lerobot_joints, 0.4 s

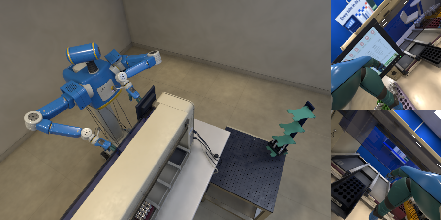R joints -4 106 -19 131 9 -26 94, 506 -342 480, 38 8 -92, 91 11 39, 96, tips 15 -12 123, 24 105 124, 6 106 125. L joints 93 48 -63 130 -109 100 -82, 442 10 615, 0 0 -100, -100 0 0, 96, tips 15 12 123, 21 -106 124, 4 -106 125. Torso joints 753. Base. Camera 1293 -623 1693, -44 48 -76, 80 59 -9
{"right_j1.pos": -4.5, "right_j2.pos": 106.0, "right_j3.pos": -18.5, "right_j4.pos": 131.3, "right_j5.pos": 9.4, "right_j6.pos": -26.1, "right_j7.pos": 94.3, "right_grip.pos": 100, "right_thumb_x.pos": 15.1, "right_thumb_y.pos": -12.0, "right_thumb_z.pos": 123.1, "right_index_x.pos": 24.0, "right_index_y.pos": 105.4, "right_index_z.pos": 124.3, "right_middle_x.pos": 6.2, "right_middle_y.pos": 106.3, "right_middle_z.pos": 125.3, "left_j1.pos": 93.5, "left_j2.pos": 48.0, "left_j3.pos": -62.7, "left_j4.pos": 129.8, "left_j5.pos": -108.7, "left_j6.pos": 100.2, "left_j7.pos": -81.6, "left_grip.pos": 100, "left_thumb_x.pos": 15.1, "left_thumb_y.pos": 12.0, "left_thumb_z.pos": 123.1, "left_index_x.pos": 21.2, "left_index_y.pos": -105.6, "left_index_z.pos": 124.2, "left_middle_x.pos": 4.0, "left_middle_y.pos": -106.2, "left_middle_z.pos": 125.3, "t1.pos": 753.2, "forward.pos": 0.0, "left.pos": 0.0, "turn_left.pos": 0.0}

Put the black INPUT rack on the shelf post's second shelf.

{"right_j1.pos": -4.3, "right_j2.pos": 85.3, "right_j3.pos": -13.3, "right_j4.pos": 133.9, "right_j5.pos": 17.4, "right_j6.pos": -42.2, "right_j7.pos": 70.4, "right_grip.pos": 100, "right_thumb_x.pos": 15.1, "right_thumb_y.pos": -12.0, "right_thumb_z.pos": 123.1, "right_index_x.pos": 23.8, "right_index_y.pos": 105.4, "right_index_z.pos": 124.3, "right_middle_x.pos": 6.2, "right_middle_y.pos": 106.3, "right_middle_z.pos": 125.3, "left_j1.pos": 93.4, "left_j2.pos": 48.0, "left_j3.pos": -62.8, "left_j4.pos": 129.8, "left_j5.pos": -108.8, "left_j6.pos": 100.1, "left_j7.pos": -81.6, "left_grip.pos": 100, "left_thumb_x.pos": 15.1, "left_thumb_y.pos": 12.0, "left_thumb_z.pos": 123.1, "left_index_x.pos": 21.2, "left_index_y.pos": -105.6, "left_index_z.pos": 124.2, "left_middle_x.pos": 4.0, "left_middle_y.pos": -106.2, "left_middle_z.pos": 125.3, "t1.pos": 754.2, "forward.pos": 0.0, "left.pos": 0.0, "turn_left.pos": 0.0}
